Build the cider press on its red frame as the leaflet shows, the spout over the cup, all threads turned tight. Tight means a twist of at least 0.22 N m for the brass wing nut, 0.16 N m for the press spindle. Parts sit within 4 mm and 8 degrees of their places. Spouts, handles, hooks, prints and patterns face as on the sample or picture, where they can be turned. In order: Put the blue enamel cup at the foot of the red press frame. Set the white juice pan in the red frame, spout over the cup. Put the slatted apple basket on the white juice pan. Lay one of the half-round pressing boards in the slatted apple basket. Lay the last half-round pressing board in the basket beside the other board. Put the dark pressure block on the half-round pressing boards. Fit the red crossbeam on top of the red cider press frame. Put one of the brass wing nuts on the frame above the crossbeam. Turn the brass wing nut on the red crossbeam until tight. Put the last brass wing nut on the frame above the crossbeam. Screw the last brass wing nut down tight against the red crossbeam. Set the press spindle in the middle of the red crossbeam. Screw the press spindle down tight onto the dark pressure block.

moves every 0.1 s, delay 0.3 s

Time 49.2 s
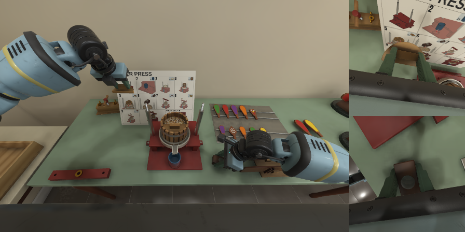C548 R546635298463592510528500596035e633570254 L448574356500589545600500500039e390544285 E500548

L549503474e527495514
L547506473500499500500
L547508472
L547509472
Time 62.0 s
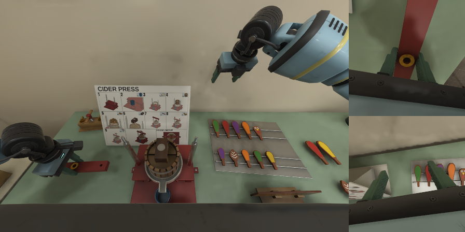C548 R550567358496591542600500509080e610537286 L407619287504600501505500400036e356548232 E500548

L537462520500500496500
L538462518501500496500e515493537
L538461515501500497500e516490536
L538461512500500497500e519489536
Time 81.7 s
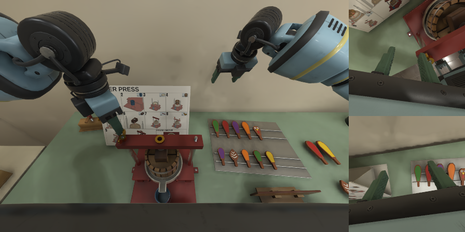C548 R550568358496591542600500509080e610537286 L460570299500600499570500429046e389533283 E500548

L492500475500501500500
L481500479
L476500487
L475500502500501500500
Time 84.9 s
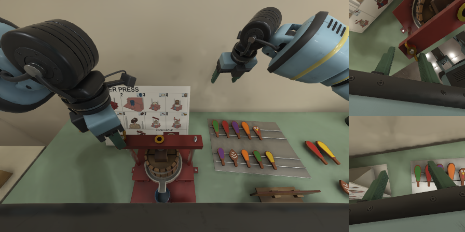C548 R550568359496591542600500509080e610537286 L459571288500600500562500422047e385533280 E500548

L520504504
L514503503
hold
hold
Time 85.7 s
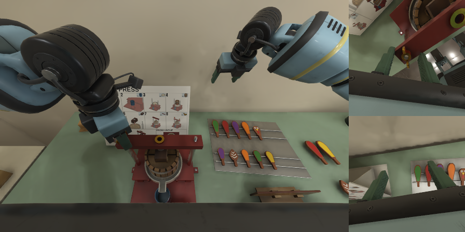C548 R550568359496591542600500509080e610537286 L465572289500600500562500422046e390533284 E500548

hold
hold
hold
hold
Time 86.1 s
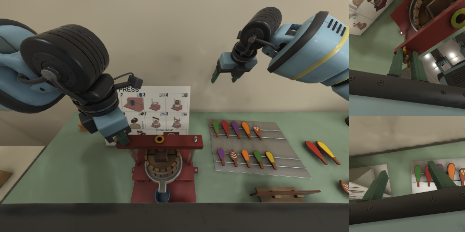C548 R550568359496591542600500509080e610537286 L465572289500600500562500422016e390533284 E500548

L500500500500515500500
L500500500499531500500
L500500500499542500500e501503501
L500500500500549500500e499493498
L500500500500553500500
L500500500500552500500e501504501
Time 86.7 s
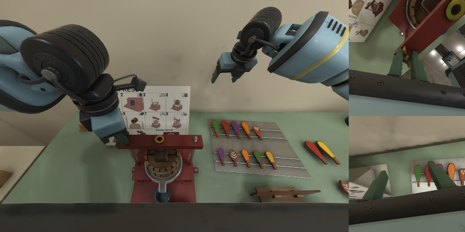C548 R550568359496591542600500509080e610537286 L465572289500600500536500407016e390535284 E500548

L500500500499541500500e499501500
L500500499499527500500e500492498
L500500499500514500500
L500500499500506500500
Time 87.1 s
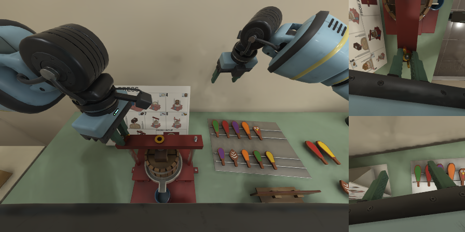C548 R550568358496591542600500509080e610537286 L465572289500600500464500407016e390534284 E500548

hold
hold
L500500500500502500518
hold
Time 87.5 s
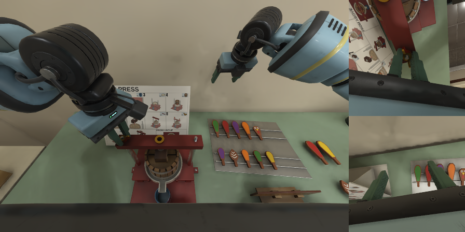C548 R550568358496591542600500509080e610537286 L465572289500600500449500414016e390532283 E500548

hold
hold
L500494500500500500500
L500484500500499500500
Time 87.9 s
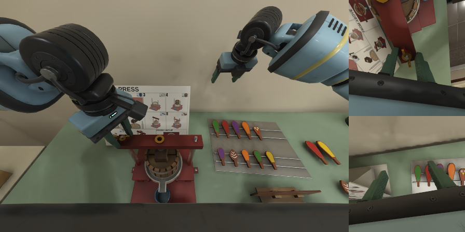C548 R550568358496591542600500509080e610537286 L465572289500600500447500415034e390532284 E500548

L500474500500497500522e501481497
L500467500500495500500e501469493
L500467500500493500500e502468492
L500473500500491500500e503478493
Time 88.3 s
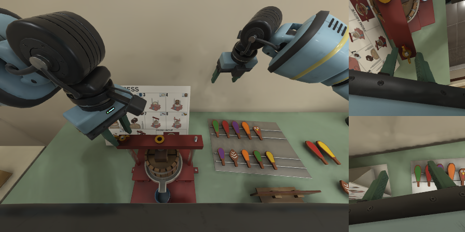C548 R550567358496591542600500509080e610537286 L465566289500600500449500414039e390528283 E500548

L499480501500488500500
L496484504500485500500
L491484509501482500500
L483491515500479500500
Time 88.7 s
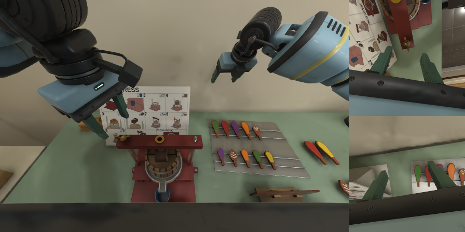C548 R550568358497591541600500509080e610538286 L465554289500600500461500408056e391518281 E500548

L475496523500475500500e484494484
L468499531500470500500e482493481
L464500536500466500500e483499484
L462500538501464500500e486503488
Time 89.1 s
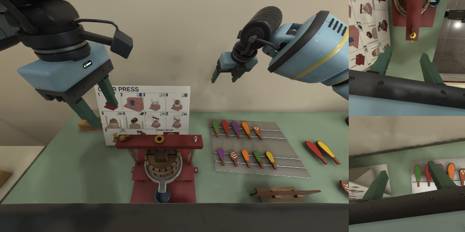C548 R550568358496591542600500509080e610537286 L458549295500600500492500400056e387516276 E500548

L461501538501463500500
L461500538500464500500
L460500538500464500500
L461500538501464501500
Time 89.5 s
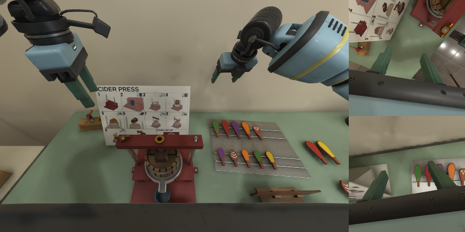C548 R550568358496591542600500509080e610537286 L442550311501600500543500410056e380516270 E500548

L461500538501463501500
L461500538500463500500e505498505
L462502538500464500500e507496505
L465504536501464501500e509498508
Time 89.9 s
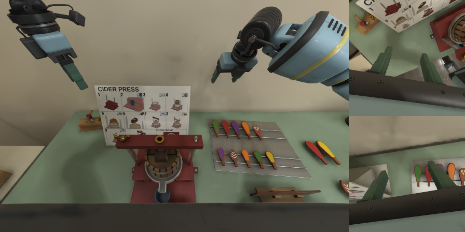C548 R550568358496591542600500509080e610537286 L424550327500600500584500445056e379518270 E500548

L468509533501463501500
L472513529501463501500
L476520525501464500500
L479525522501463500500
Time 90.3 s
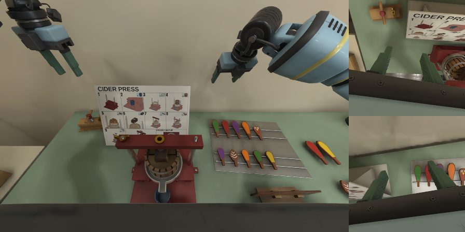C548 R550567358496591542600500509080e610537286 L408551342501600500600499498056e383518273 E500548

L483532518500463500500
L487537514500463501500
L491542510500464501500
L495546506501464500500
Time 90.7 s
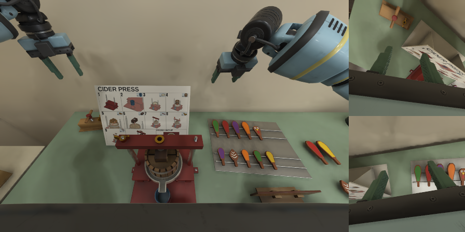C548 R550567358496591542600500509080e610537286 L399562351501600500586499551056e385522277 E500548

L498551503501463500500
L499553501500463500500
L500554500500464500500
L501554500500464500500
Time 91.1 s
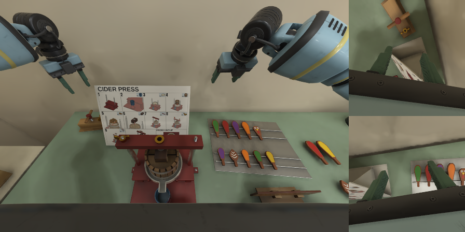C548 R550567358496591542600500509080e610537286 L396582354500600500547500588056e384530278 E500548

L501552500500469500500
L500546501501478500500
L500537500501488500500
L500526500500495500500
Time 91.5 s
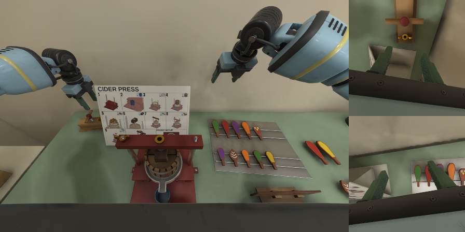C548 R550568358496591542600500509080e610537286 L396605354500600500498500600056e383540279 E500548

L501515500
L501506500
L500501500
hold
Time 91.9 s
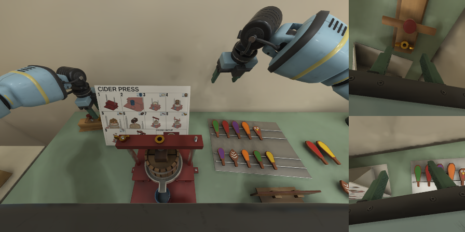C548 R550567358496591542600500509080e610537286 L396617354500600500486500599056e384546280 E500548

hold
L497508496500499499500
L495516494
L496520495
L500518498
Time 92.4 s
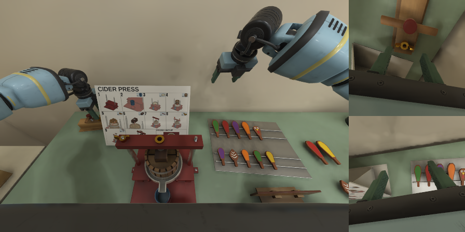C548 R550568358496591542600500509080e610537286 L396619354500600500486500599056e384546280 E500548

L501511500
hold
hold
L500500500500500500460
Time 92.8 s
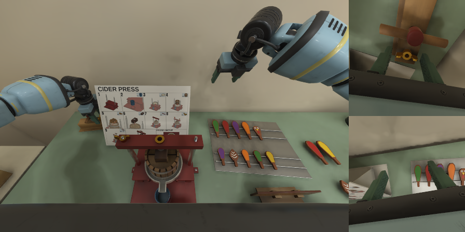C548 R550568358496591542600500509080e610537286 L395626352501600500485500599056e383550279 E500548

L500500500500500500460
L500500500500500500460
L500500500500500500490
L500500500500500500490
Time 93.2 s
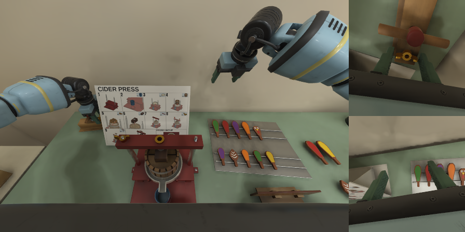C548 R550567358496591542600500509080e610537286 L395626352501600500485500599040e384550279 E500548

L500500500500500500490
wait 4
L499490500
L499478499
L499465496500502500500
L498458492500505500500e489477490
L497452487500508500500
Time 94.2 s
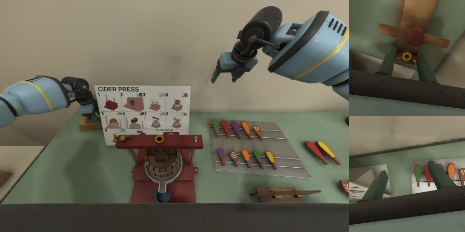C548 R550568358496591542600500509080e610537286 L395623352500600500485500599040e383547279 E500548

L496450483500510500500
L496450481500512500500
L496450480499512500500
L497451480499512500500
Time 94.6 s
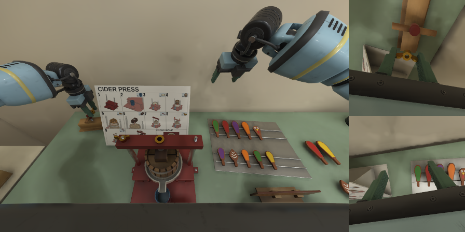C548 R550568359496591542600500509080e610537286 L394605348500600501494499600040e376538273 E500548

L501451480500513500500
L507453477500514500500
L515456476499515500500
L525462475499516500500e498485491
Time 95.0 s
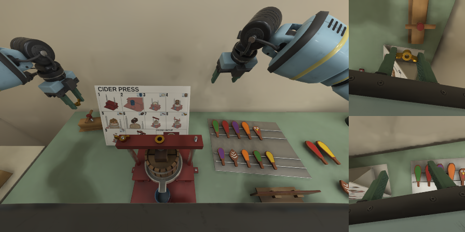C548 R550568359496591542600500509080e610537286 L393583340500600501512499599040e371531265 E500548

L534469476499516500500e501484495
L541478477500516500500
L546487478499515500500
L549493480499513500500
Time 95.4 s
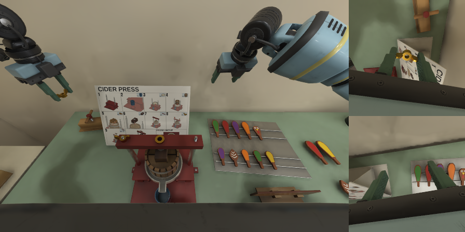C548 R550568359496591542600500509080e610537286 L401565330501600501535499594040e370525261 E500548

L550497481500512500500
L551499482500512500500
L551498482500512500500e517489516
L551498482499512500500e520489518
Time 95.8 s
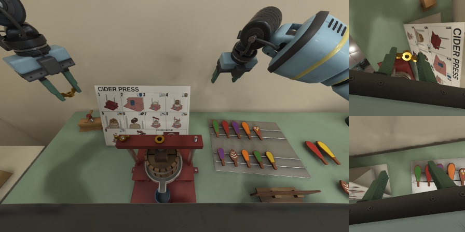C548 R550568358496591542600500509080e610537286 L421560321500600500554500584040e373522264 E500548

L550498482500513499500e522489518
L550500482500513499500e525489519
L550498482500512500500e527488519
L550499482499512500500e532488520
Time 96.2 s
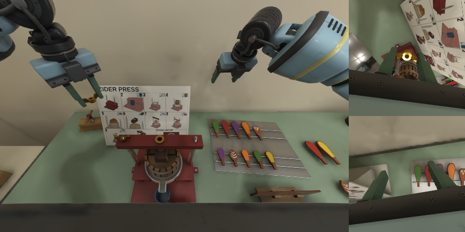C548 R550568358496591542600500509080e610537286 L443559313499600500568500573040e382517272 E500548

L550499482499512500500
L551498482500512499500
L551498482500512499500
L550499482500512500500
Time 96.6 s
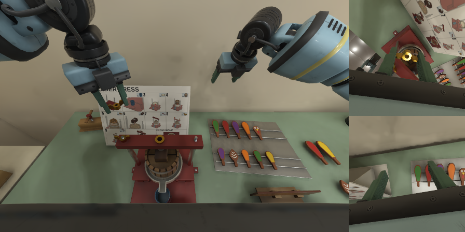C548 R550568358497591542600500509080e610537286 L464558305500600500581501559040e395511280 E500548

L550499482500512500500
L550498482500512499500
L549498482500512499500
L546499483500511500500
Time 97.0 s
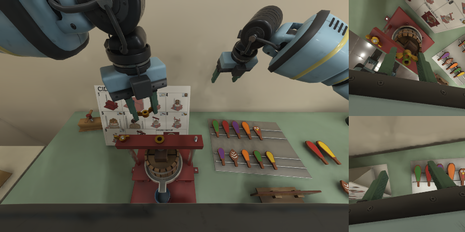C548 R550567358496591542600500509080e610537286 L487557297499600500590501543040e414508288 E500548

L542501485500510500500
L532506489500508500500
L522513492500506499500
L512517496
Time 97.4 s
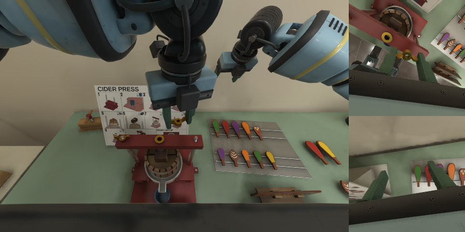C548 R550567358496591542600500509080e610537286 L507557290500600500596500527040e433506290 E500548

L504516499500501500500
L501509500
L500503500
hold
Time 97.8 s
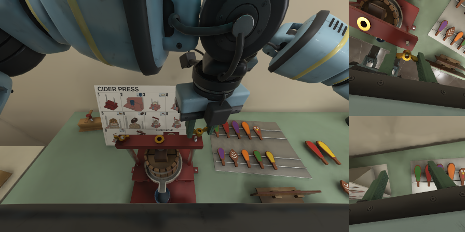C548 R550567358496591542600500509080e610537286 L516562287500600500598500520040e439509292 E500548

hold
L500500500
hold
hold
L499502501
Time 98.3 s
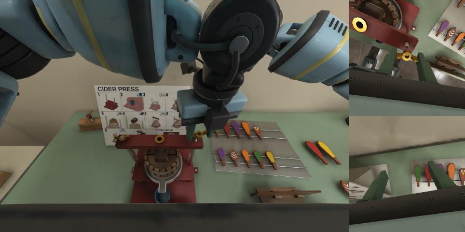C548 R550567358496591542600500509080e610537286 L516564287500600500598500520040e439509292 E500548

L499504502
L498504503
L498504504
L498505503
L499505502
L500504501
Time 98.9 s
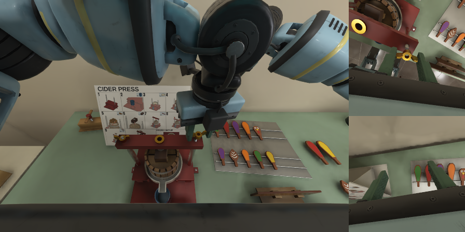C548 R550567358496591542600500509080e610537286 L515565288500600500598500520040e439510292 E500548

L500504500e500500500
L500505500e501500500
L500506500
L500506500
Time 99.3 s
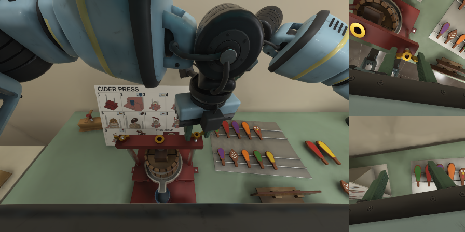C548 R550567358496591542600500509080e610537286 L515567289500600500598500520040e439511293 E500548

L500506500
L500506500
L500505500
L500500500
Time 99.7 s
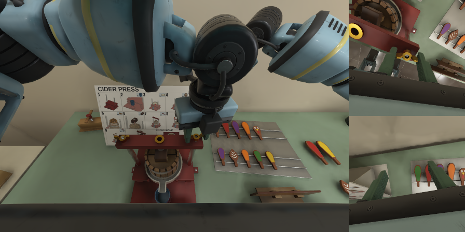C548 R550568358496591542600500509080e610537286 L515570289500600500598500520040e439512293 E500548

hold
hold
hold
hold
hold
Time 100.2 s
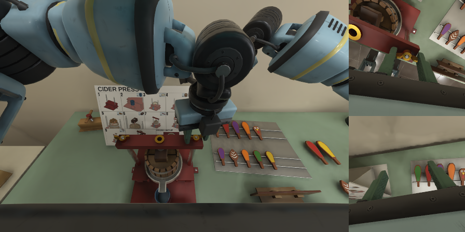C548 R550568358496591542600500509080e610537286 L515571289500600500598500520040e439512293 E500548

L500500500500514500500
L500500500500529500500
L500500500500541500500
L500500500500548500500
L500500500499548500500
L500500500499542500510
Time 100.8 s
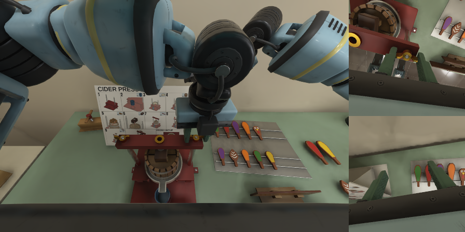C548 R550568358496591542600500509080e610537286 L515571289500600500600500492040e439515295 E500548

L500500500500526500507
hold
hold
hold
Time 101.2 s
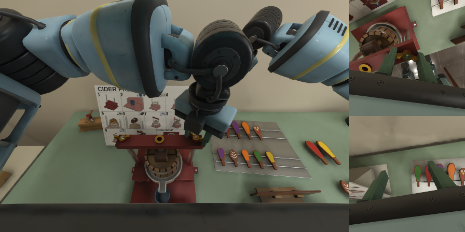C548 R550567358496591542600500509080e610537286 L515571289500600500575500434049e439520296 E500548

hold
L494498494
L488495489
L481496495
L477499506500501500500
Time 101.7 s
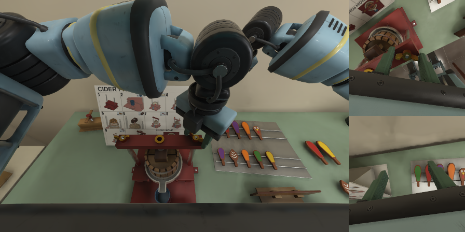C548 R550568358496591542600500509080e610537286 L515571289500600500573500431047e438520296 E500548

L479500517
L485500523
L499500524500501501500
L512500523
